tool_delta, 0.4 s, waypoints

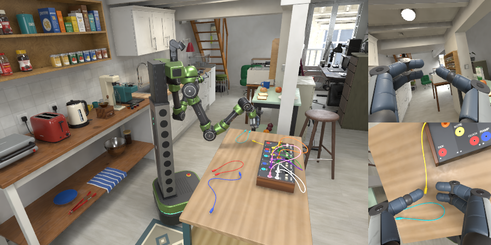R 527 719 1544, 34 93 -14, -58 9 -81, 22, tips 0 -20 130, 12 19 130, -12 19 130. L 194 428 2355, 48 -51 71, 87 22 -44, 21, tips 0 20 130, 12 -18 131, -12 -18 131. Base. Camera 877, -2 39 92, 100 5 0

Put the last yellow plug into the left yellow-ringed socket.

R431473612492444520501t500500500i500501500m500500500 L500500500500500500499t500500500i500500500m500499500 B500500500
